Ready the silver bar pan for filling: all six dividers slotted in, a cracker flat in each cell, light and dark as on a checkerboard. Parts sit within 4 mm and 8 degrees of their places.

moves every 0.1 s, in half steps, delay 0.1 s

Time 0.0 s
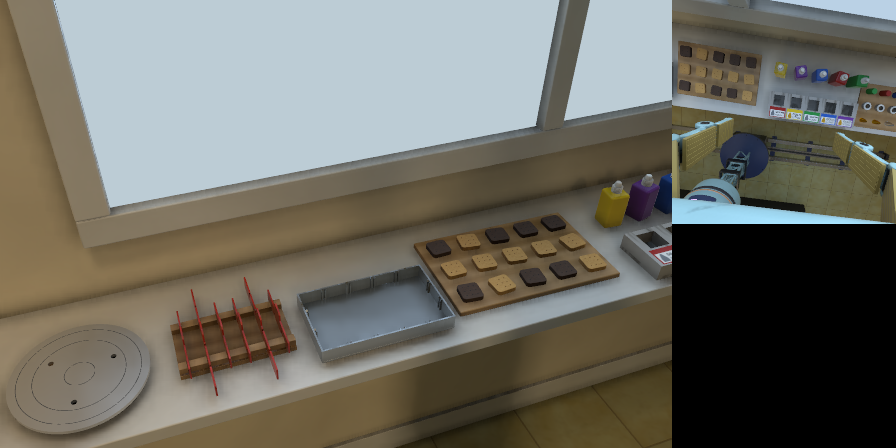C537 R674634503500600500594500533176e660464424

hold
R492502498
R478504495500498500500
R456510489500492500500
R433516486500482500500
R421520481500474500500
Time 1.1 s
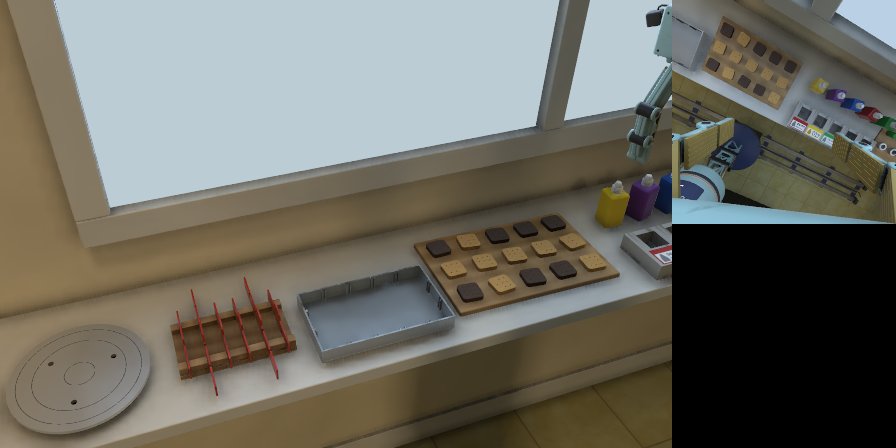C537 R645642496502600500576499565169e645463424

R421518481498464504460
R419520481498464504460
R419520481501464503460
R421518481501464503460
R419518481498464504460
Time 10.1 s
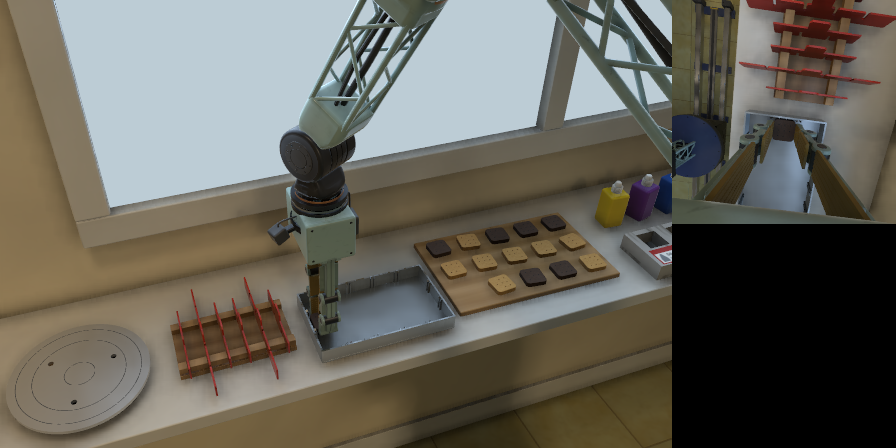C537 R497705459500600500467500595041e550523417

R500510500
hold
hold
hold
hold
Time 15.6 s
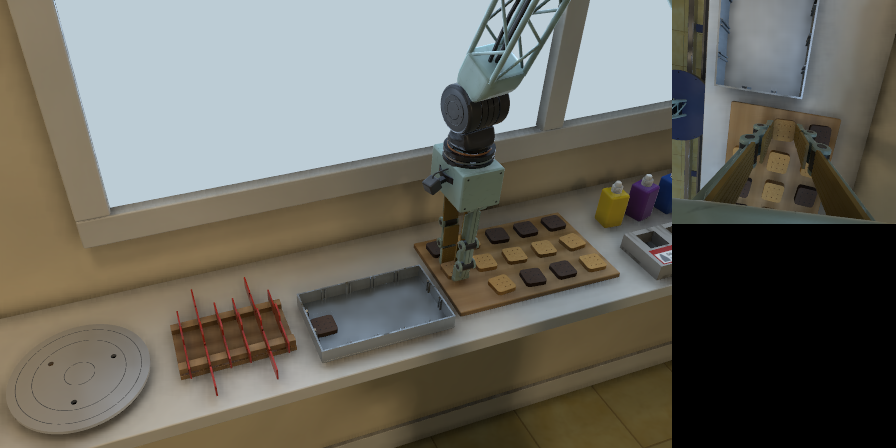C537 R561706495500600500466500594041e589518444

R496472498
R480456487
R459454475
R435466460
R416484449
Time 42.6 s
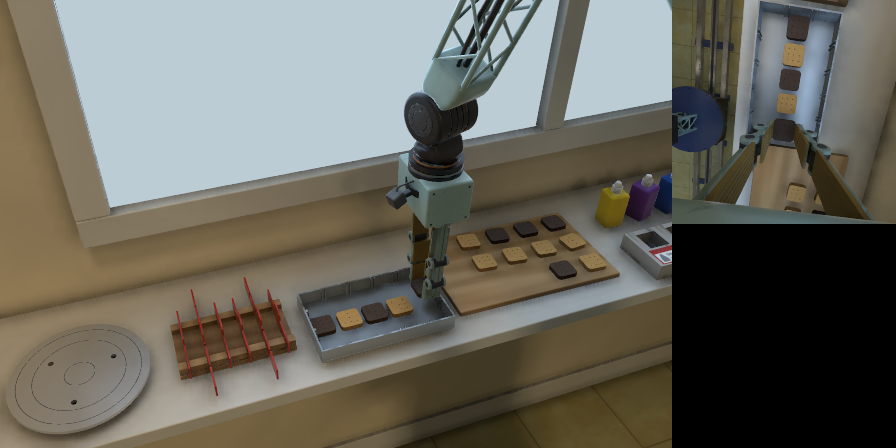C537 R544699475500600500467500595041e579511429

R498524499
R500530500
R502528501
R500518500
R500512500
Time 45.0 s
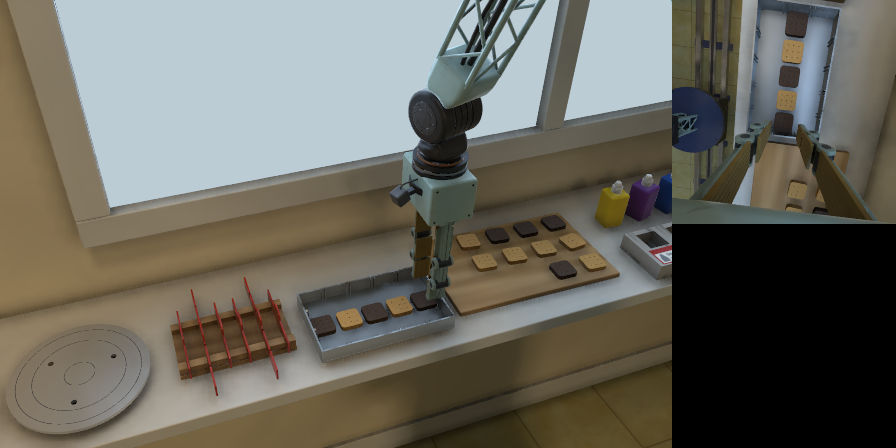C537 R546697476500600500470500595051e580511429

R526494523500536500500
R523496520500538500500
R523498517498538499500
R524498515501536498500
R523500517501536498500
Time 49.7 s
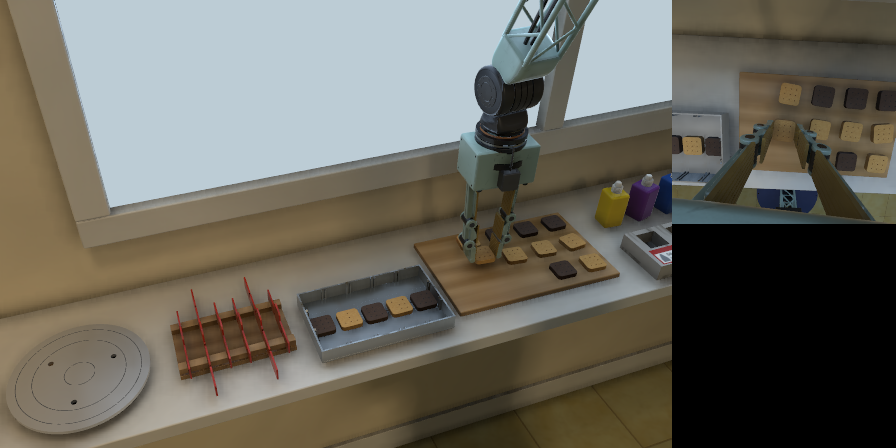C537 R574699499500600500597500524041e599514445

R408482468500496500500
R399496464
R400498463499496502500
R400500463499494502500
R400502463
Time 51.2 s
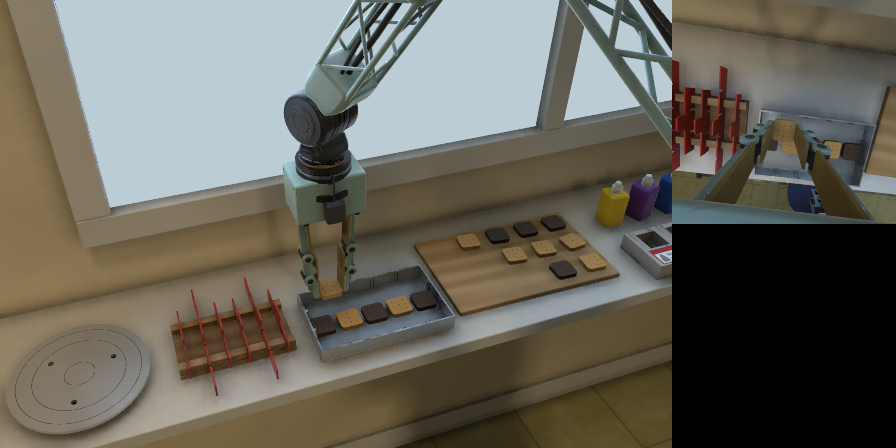C537 R498697471501600500595499532041e555522421

R497512501
R502504501501500503500
hold
hold
R499506502
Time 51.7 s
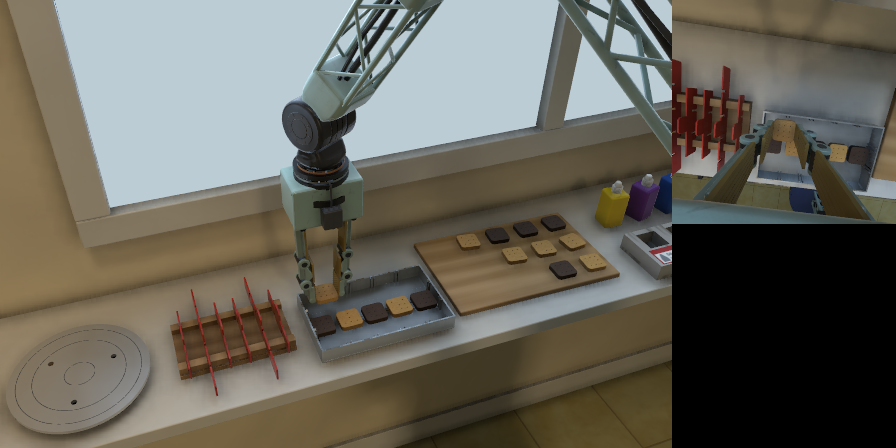C537 R497699471500600500595500532041e554523422

R499512502
R499524502
R500530500
R499528502
R499520502
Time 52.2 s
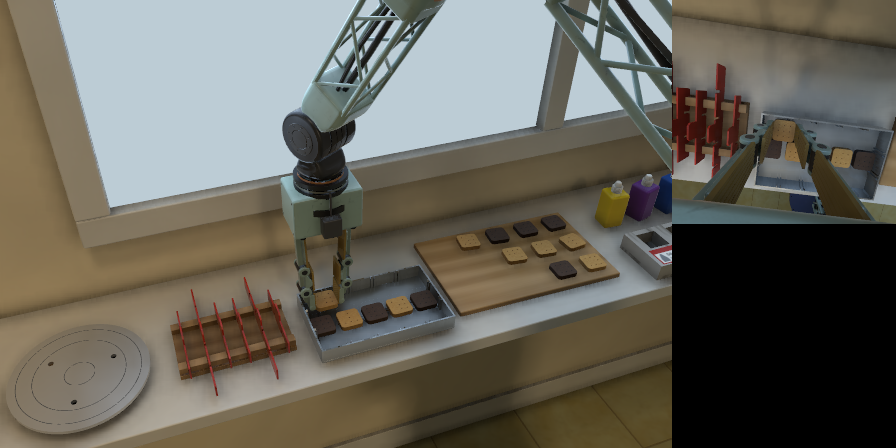C537 R497704471500600500595500532041e552526423

R499514502
R500510500
R500504500
hold
hold
R500500500500500500505
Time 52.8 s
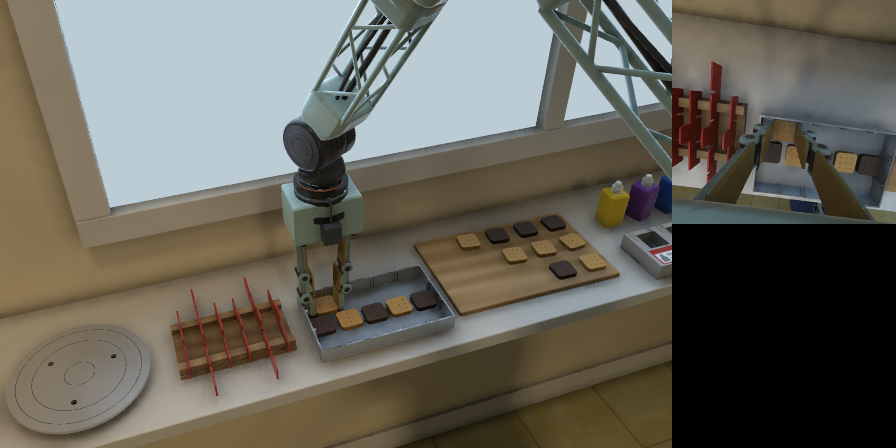C537 R497707472500600500595500532041e551528425

hold
hold
hold
R500498500496500507500
R503492499492500518500
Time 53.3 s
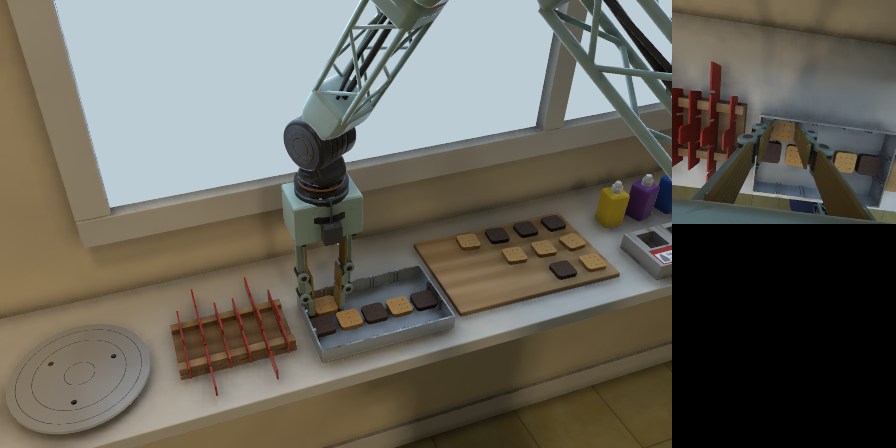C537 R497707472499600500595501532045e551528425

R506488501490500526500
R508492502491500529500
R507498504491500529500
R505496503492500523500
R501496503
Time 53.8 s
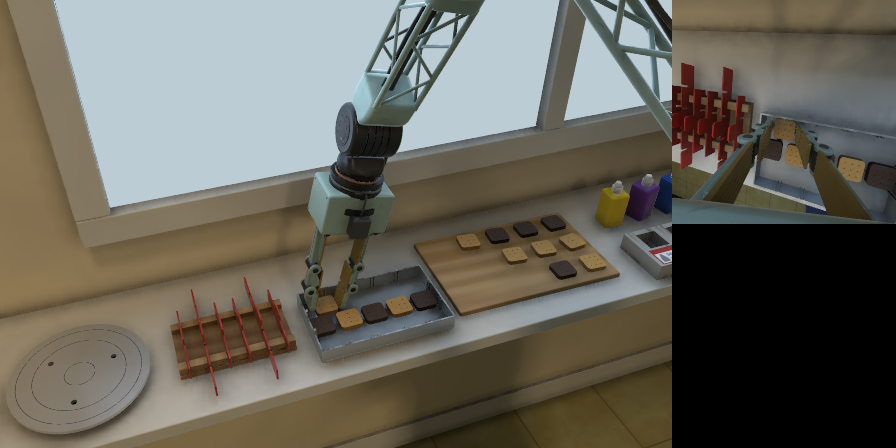C537 R499706472477597493592524531046e561524431

hold
R498502499
hold
hold
R500500500500500500481
hold
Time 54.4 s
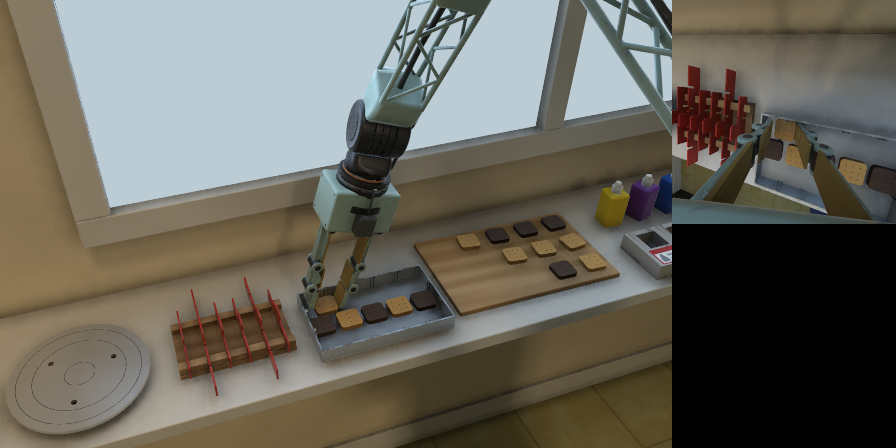C537 R499705472474596491591527531046e563524433

hold
hold
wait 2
R498500499
R492502498
R487504499
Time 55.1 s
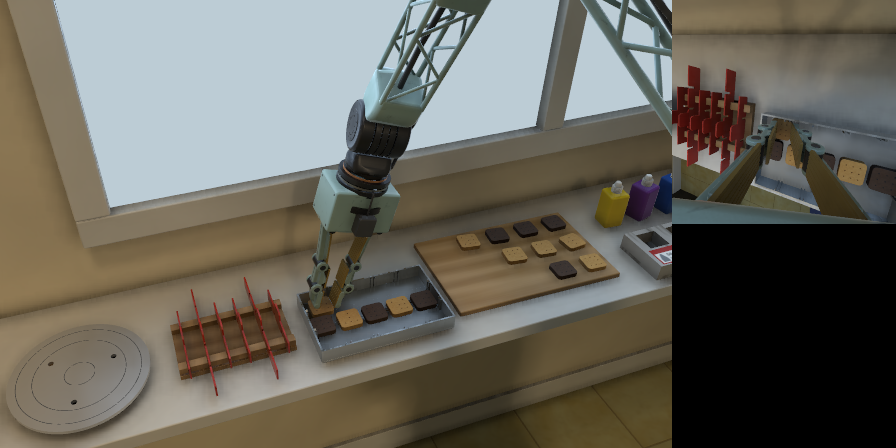C537 R498705472474596491591527531027e563524433

R487504499
R489502499
hold
hold
hold
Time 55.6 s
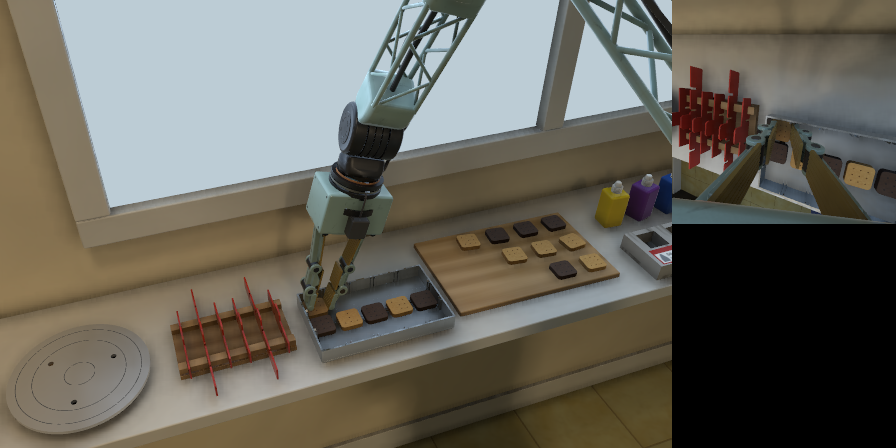C537 R496706472474596491591527531027e561526432

R500488500
R502474501499500502525
R507460504
R517456511500500500500
R541464525500500496500
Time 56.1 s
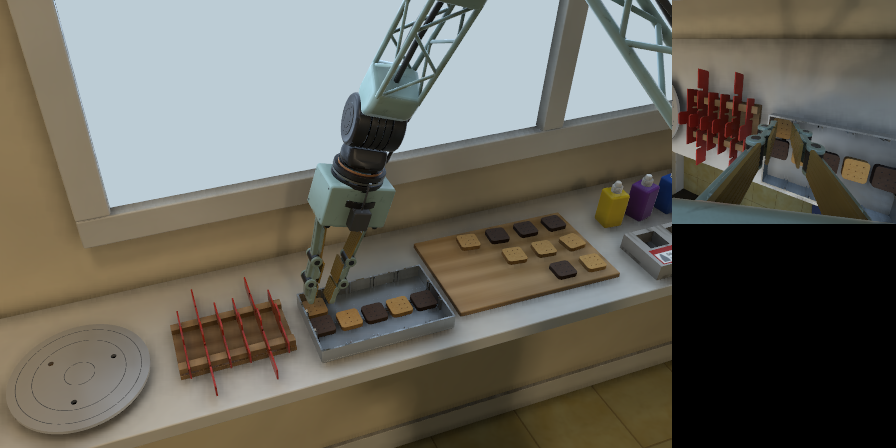C537 R496701472473596491591528531032e564522431

R567478540501502494500
R582494550499504493500
R588498551501506489500
R592500553502506488500
R592500553503506486500
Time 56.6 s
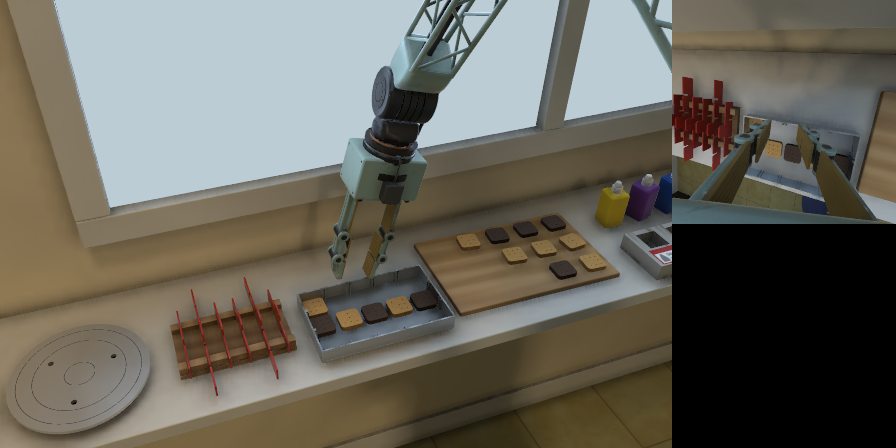C537 R514695483478597493593523529052e575518434

R594502554503506486500
R592502553503504486500
R592502553503504486500
R591502555503506486500
R592502553506506485500
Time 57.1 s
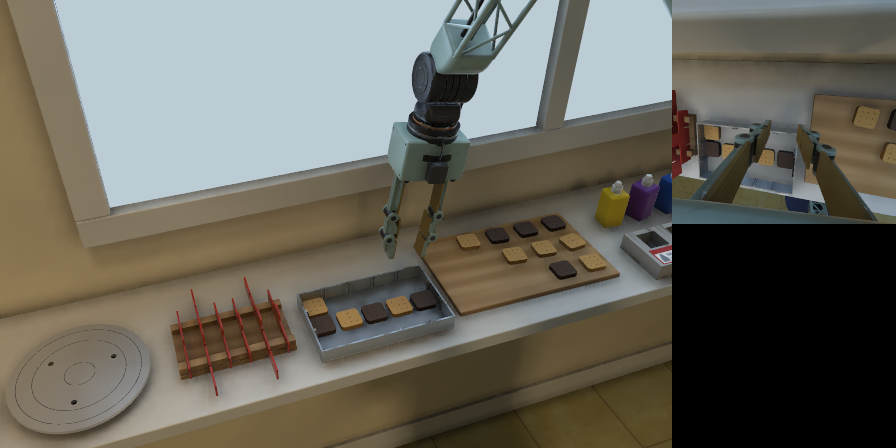C537 R539695498487599495596514525052e586517441

R591502555506506485500
R591502555505506487500
R589506554505506487500
R574512543504504489500
R555520533
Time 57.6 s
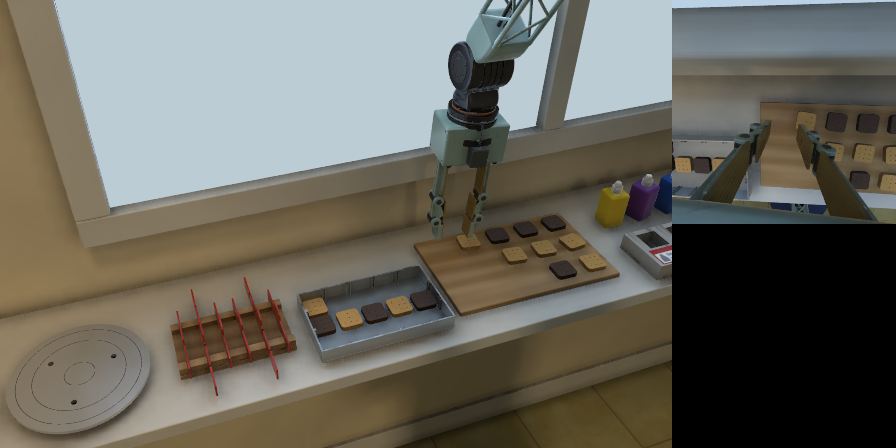C537 R564696512496600499598504519052e597518448

R533524518
R512522507
R500512500
R498504499
hold
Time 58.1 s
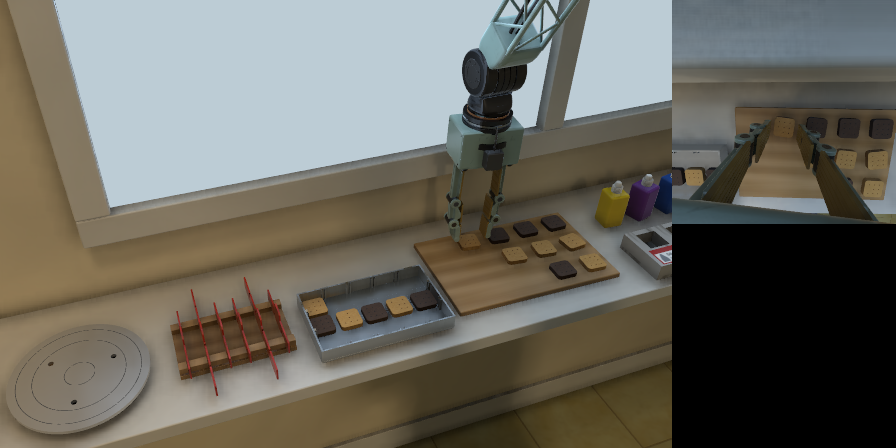C537 R572701517499600499598501519052e599521452

hold
R500506500
R499514502
R499520502
R500518500
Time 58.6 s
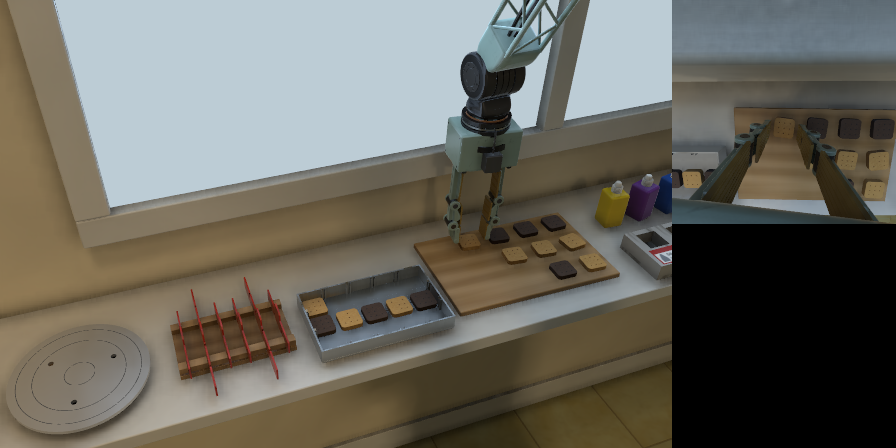C537 R572702517500600500598500519052e599522453

R500514500
R500510500
hold
hold
R500500500501500498487
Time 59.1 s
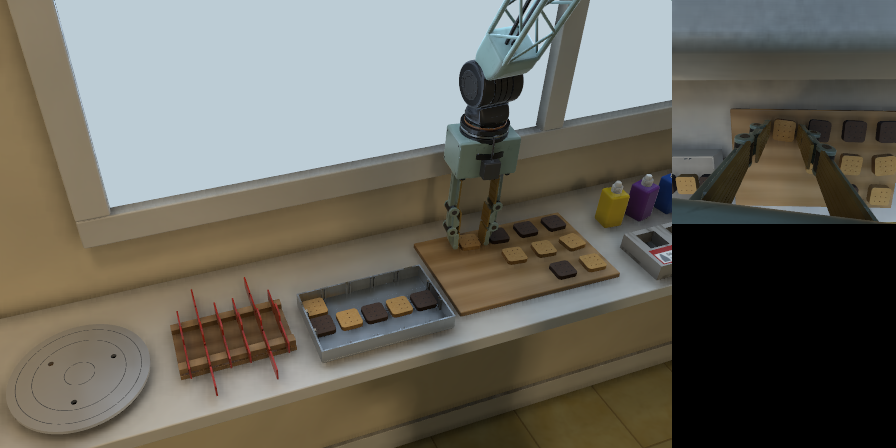C537 R572706517500600500598500519052e598524455

hold
R500500500500500500500
hold
hold
R500500500500500500497
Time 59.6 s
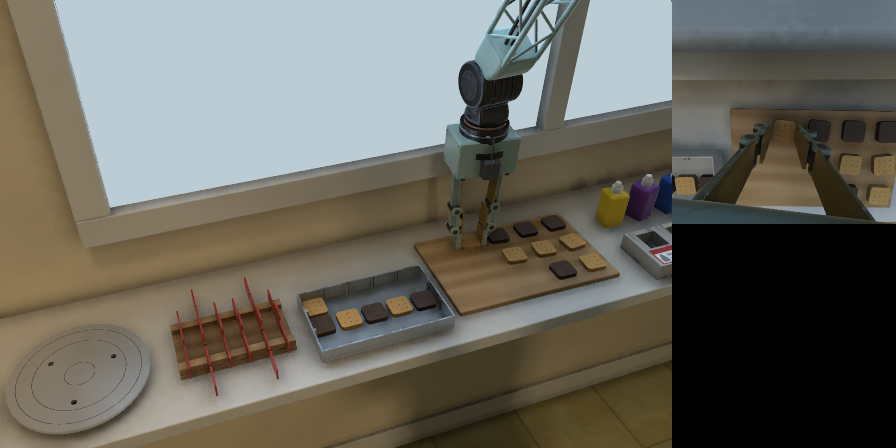C537 R572706517500600500598500519041e598524455

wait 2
R500488500
R496472498
R484458484
R468454466
R448464446500498500500
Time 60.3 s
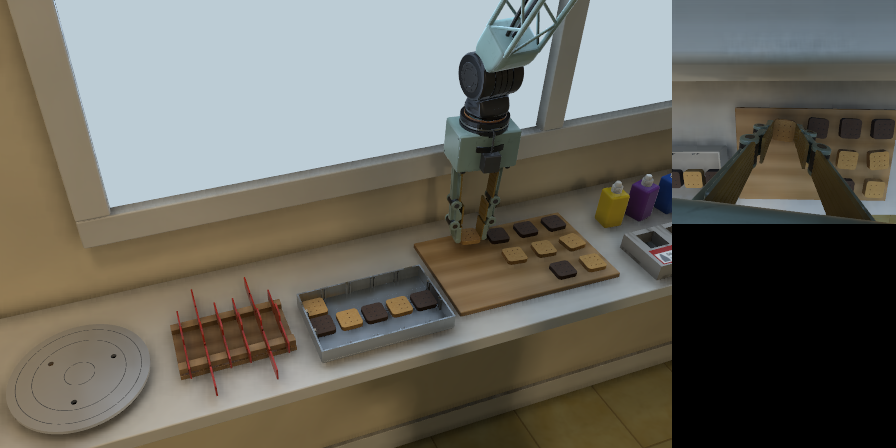C537 R570700516500600500598500519041e598521451

R435482432500496500500
R426496427498494499500
R425498424498494499500
R425500424497494501500
R425500424
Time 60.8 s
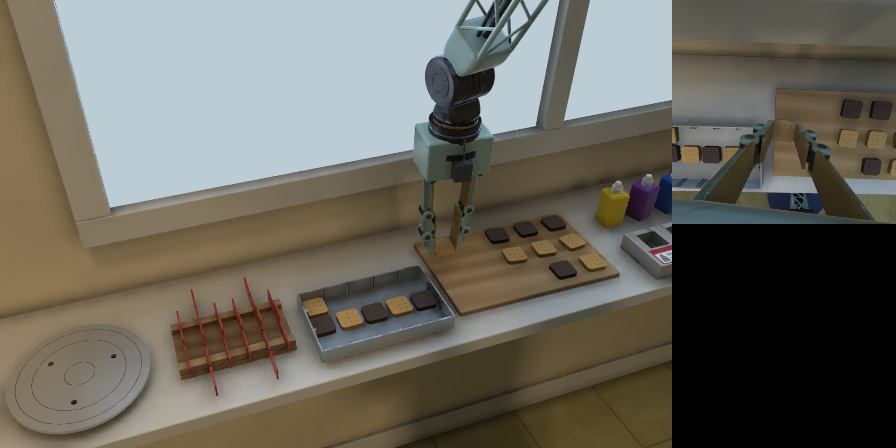C537 R553695498501600501597499523041e587514438

R424500426496496503500
R425500424497494501500
R427500425497494501500
R425502424496494503500
R425502424498494504500
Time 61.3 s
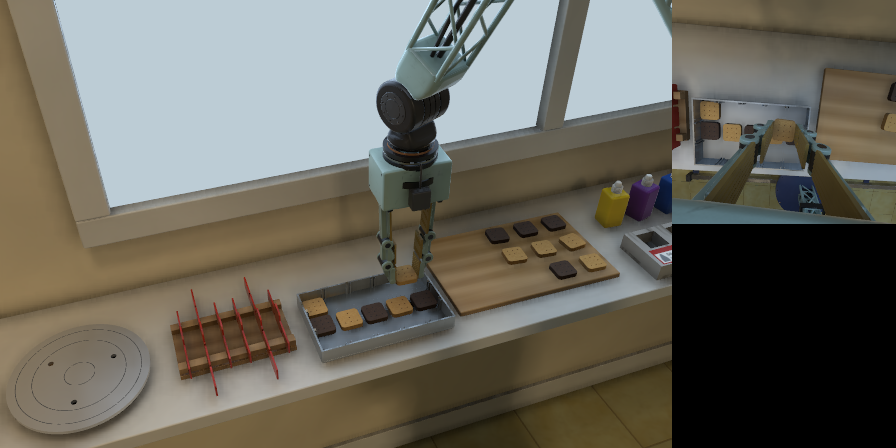C537 R532695477501600501596498527041e574512426

R425500424498494504500
R427500425496496503500
R429504426496496503500
R437508436
R450510450
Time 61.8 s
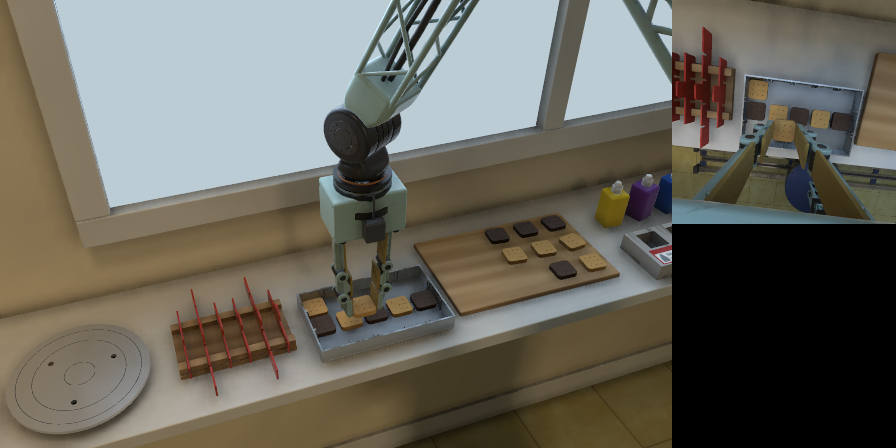C537 R512695456501600501595499532041e561512413

R472516473
R488516489
R497510501
hold
hold
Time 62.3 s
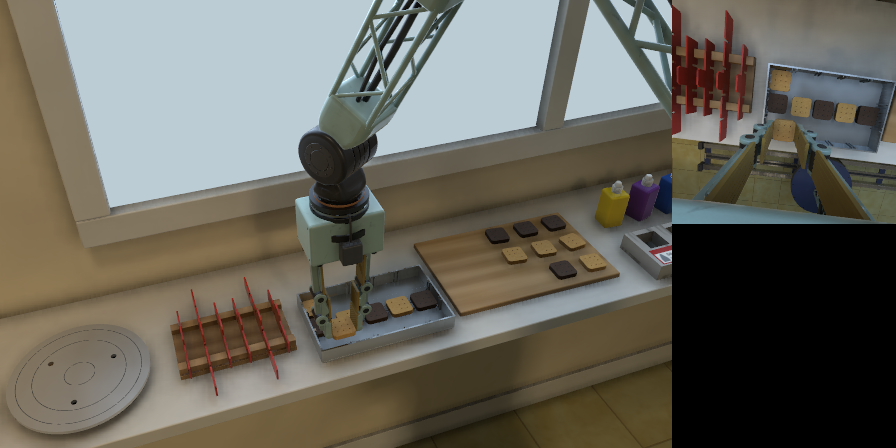C537 R505699449500600500595500532041e555515410

hold
R500506500
R500514500
R501524498
R501530498500498500500
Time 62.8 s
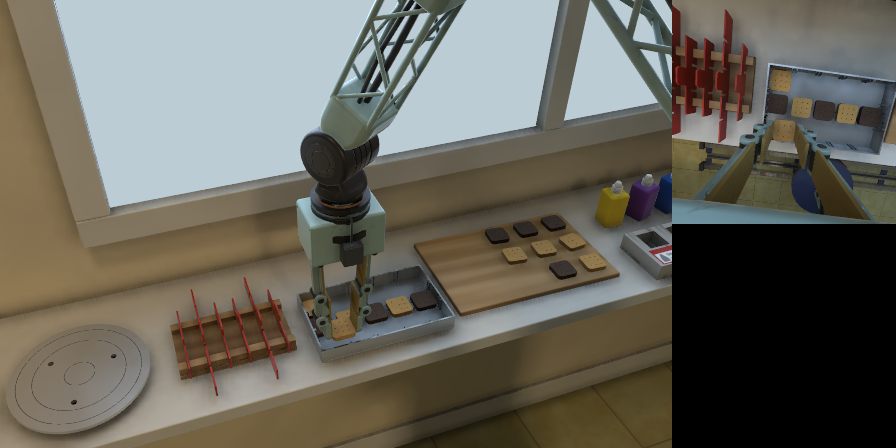C537 R505700449500600500595500532041e555516411

R499530497
R501522498
R501514498
R500510500
hold
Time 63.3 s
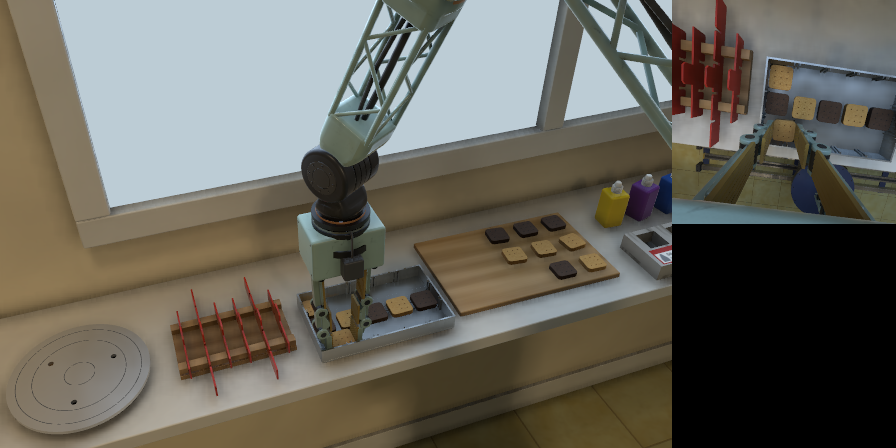C537 R505707449500600500594500533041e551520414

hold
R500500500500500500505
hold
hold
hold
hold
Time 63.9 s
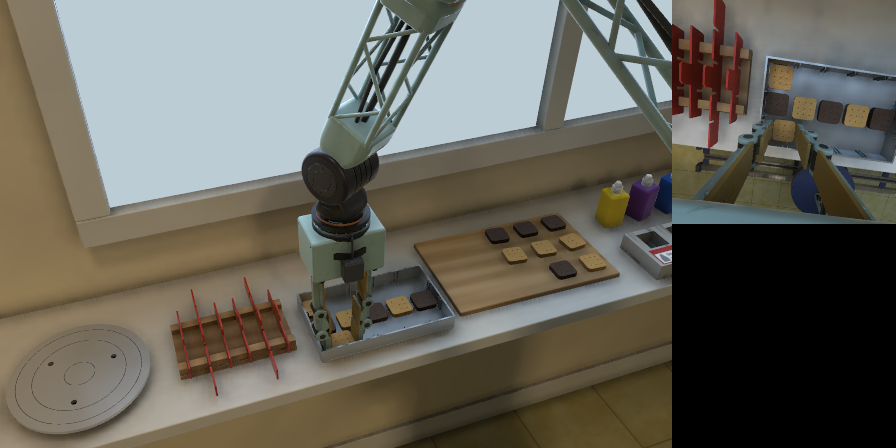C537 R505707449500600500594500533046e551520414

R501498498497500510500
R503494499493500517500
R506490501493500521500
R504492500493500521500
R505494503493500521500
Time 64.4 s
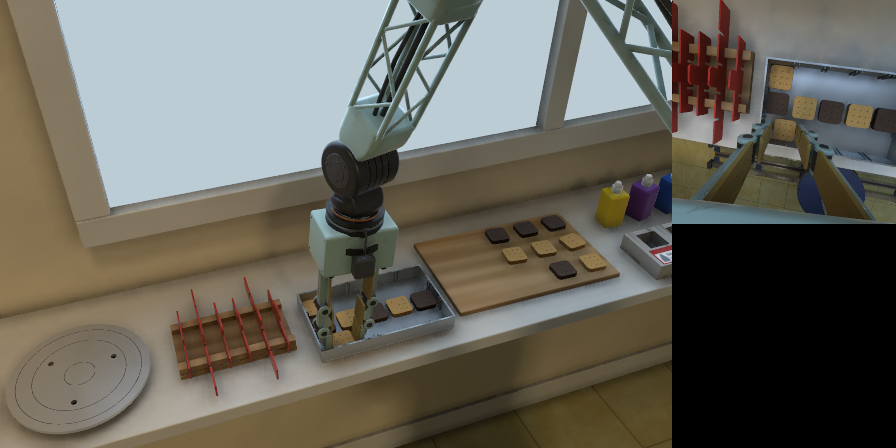C537 R505706448490599497594511533046e556518416

R505498503492500518500
R504498505492500518500
hold
R497498501497500505500
hold
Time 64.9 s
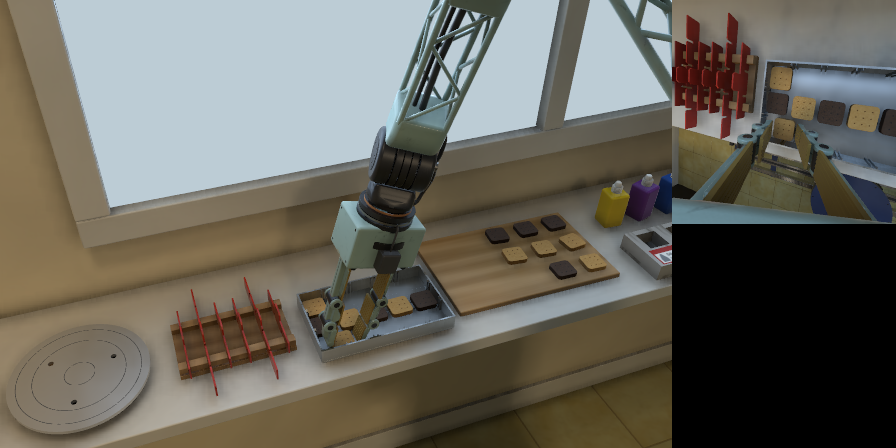C537 R507705449475596492591527532046e563516422

hold
hold
R500500500500500500481
hold
hold
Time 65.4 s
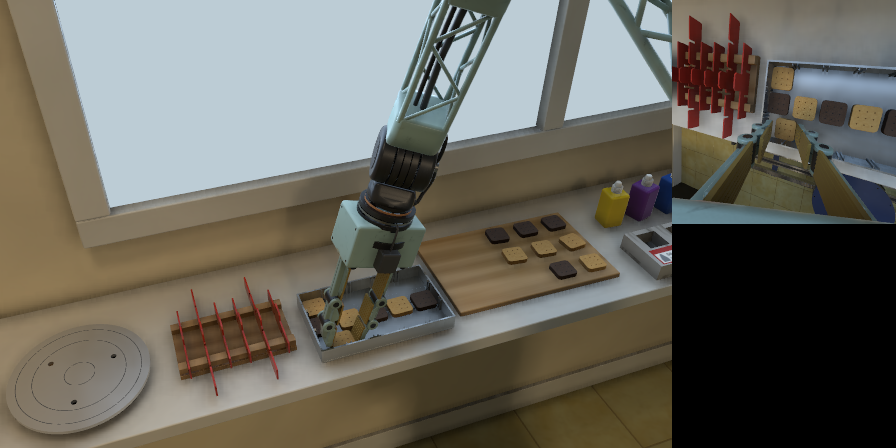C537 R506705449474596491591528531046e563517423

hold
hold
hold
R498502499
R495502497
R489504494
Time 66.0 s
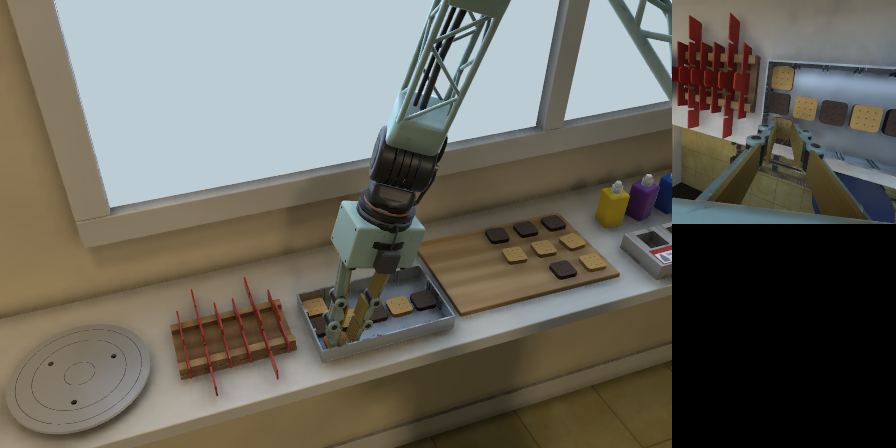C537 R506706449474596491591528531027e563517423

R489504491
R490504492
R495500497
hold
hold
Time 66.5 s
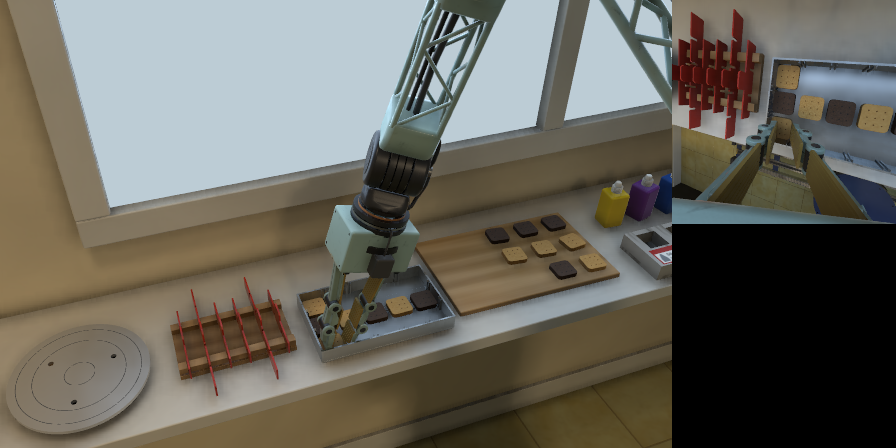C537 R504706448474596491591527532027e561517422

hold
R500486500
R502470501500500500525
R509458505
R520458513
R545466530499500497500
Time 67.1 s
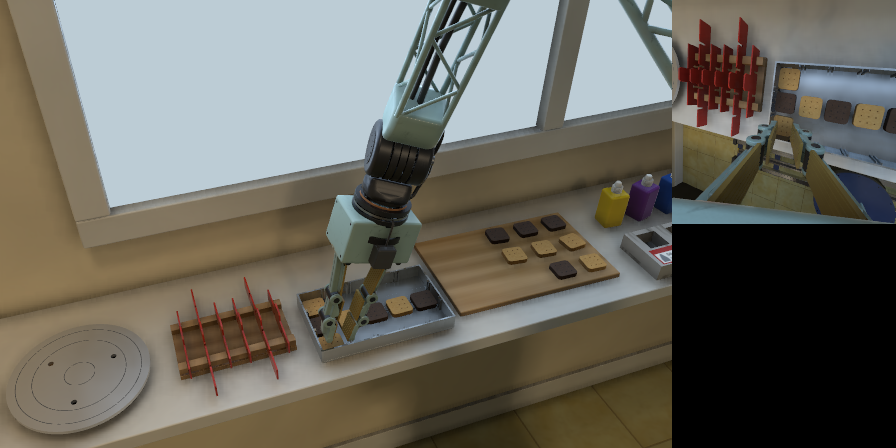C537 R505701448474596491591527532030e565513419

R572480547500502496500
R587494557501504494500
R592500558501504489500
R593504559502504488500
R595504559502504488500
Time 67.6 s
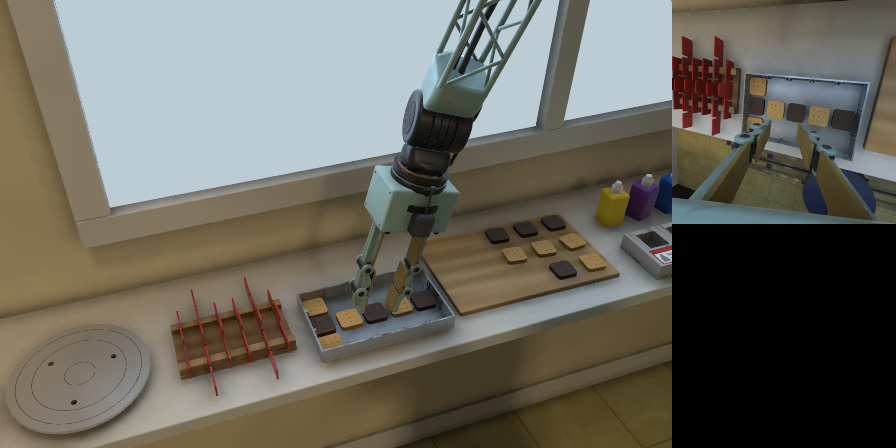C537 R523695460477597492592524530052e578509424

R597502560504504489500
R594502561505504487500
R595502559503504486500
R592502560503504486500
R594504561505504487500
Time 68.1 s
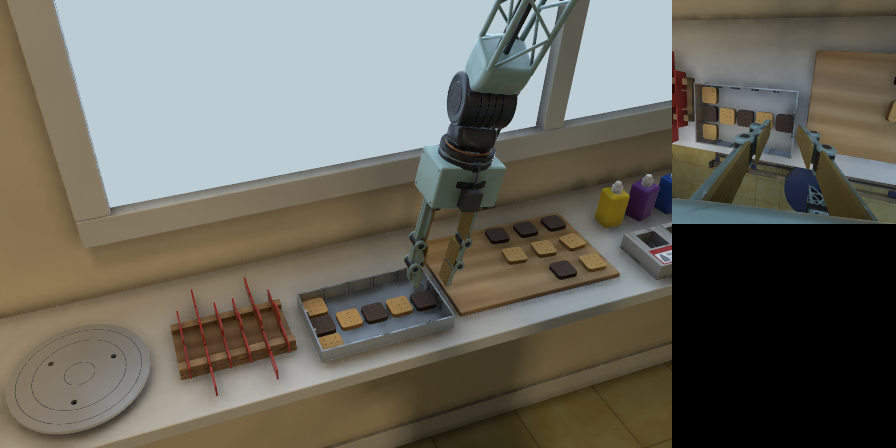C537 R549695477485599495595516527052e591508433

R593502559505504487500
R593502559505504487500
R594502561505504487500
R594504561505504487500
R591506559505504487500
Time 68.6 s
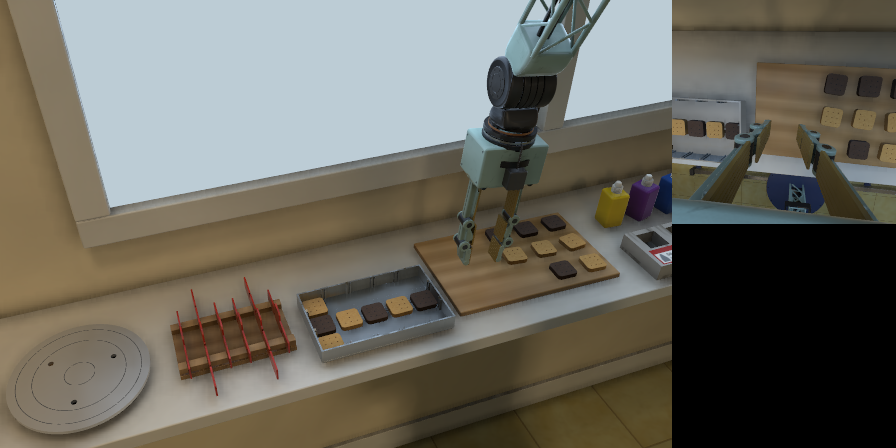C537 R574695493493600498597507524052e604509440

R579512551504504489500
R563520539
R535524524
R513522509
R502514501
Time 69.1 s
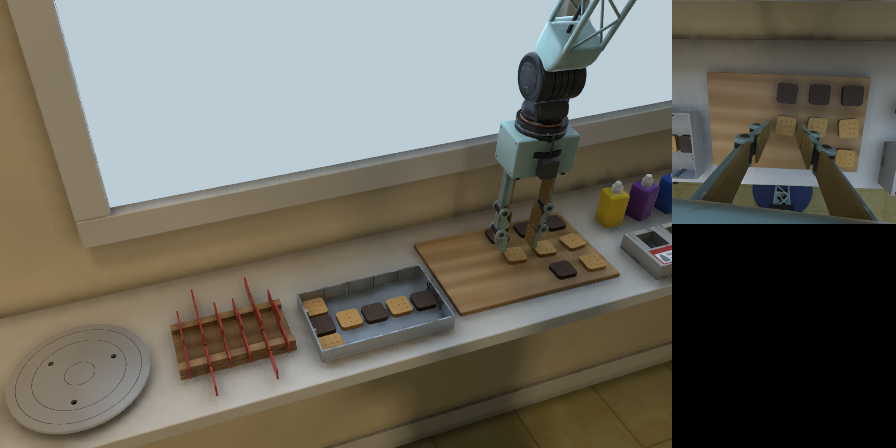C537 R593699505498600499598502521052e612513448

hold
hold
hold
R500508500
R500514500501500498500
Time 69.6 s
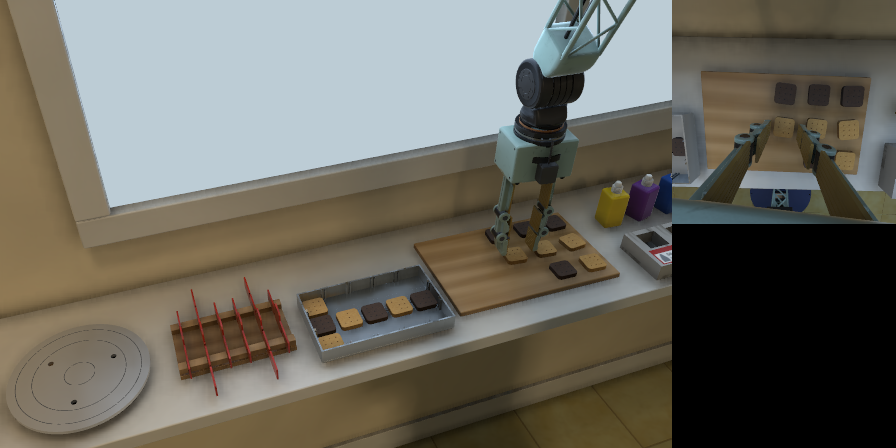C537 R593701505500600500598501521052e611514449

R499520502
R497520501
R500516500
R501510498
hold
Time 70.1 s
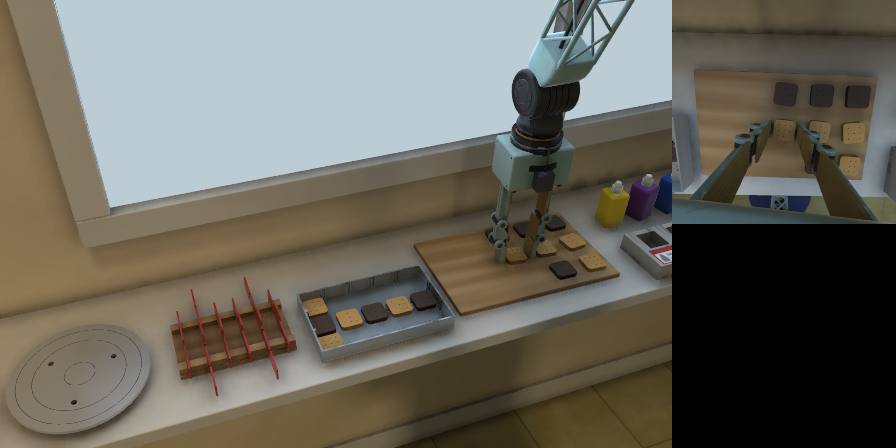C537 R593705506500600500598500521052e610517452

hold
hold
R499500502500500500487
hold
R500500500
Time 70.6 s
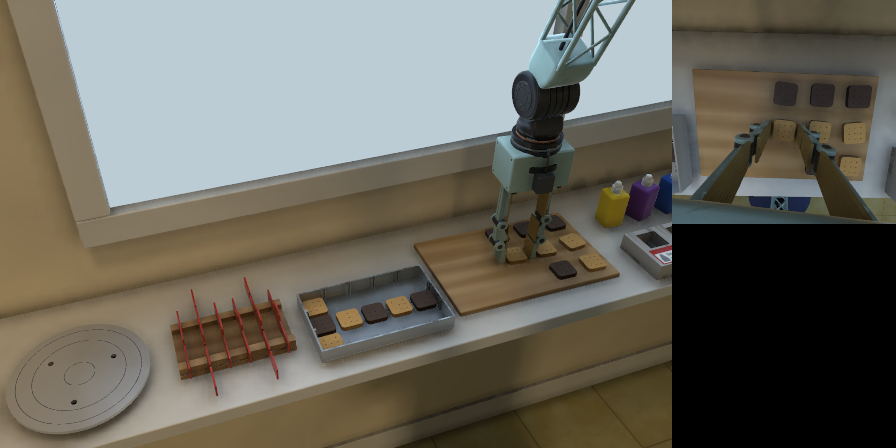C537 R593706506500600500598500521052e610517452

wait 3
R500500500500500500497
hold
hold
R500486500
R496470498
R477456492500498500500
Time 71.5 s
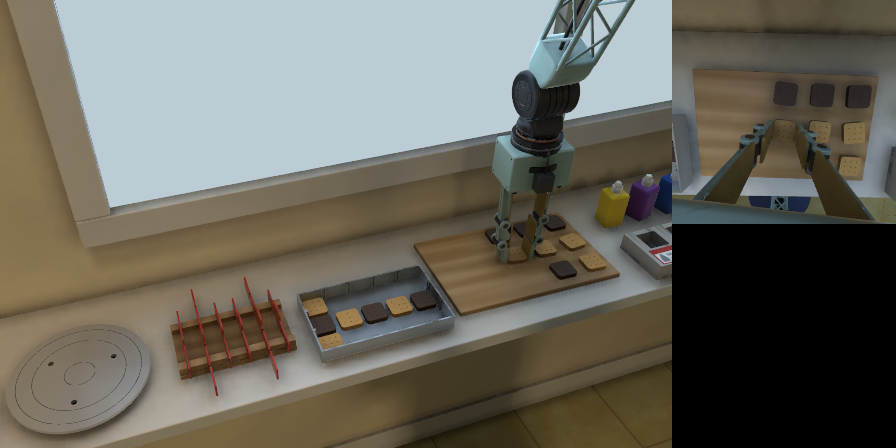C537 R593705506500600500598500521041e610517451

R454456484
R428468474500496500500
R409484466500494500500
R399496464498494499500
R397498463497494501500
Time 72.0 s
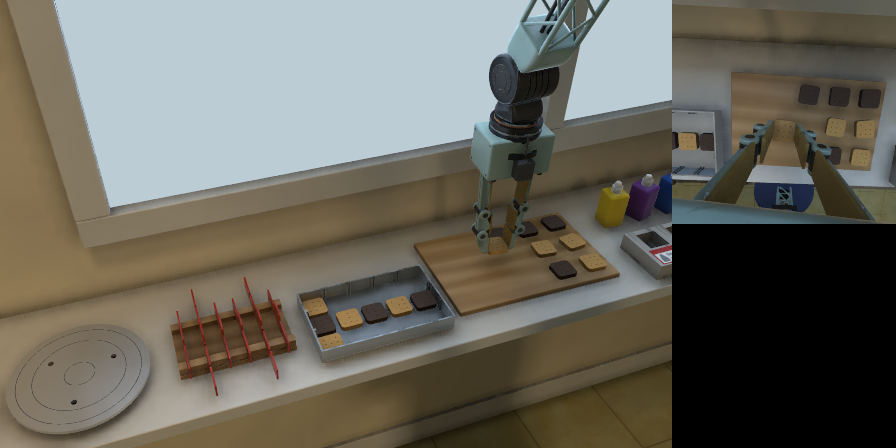C537 R578696500501600501597499524041e602511442

R398500462498492504500
R400502463498492504500
R399502464499494502500
R400504465499494502500
R414506466
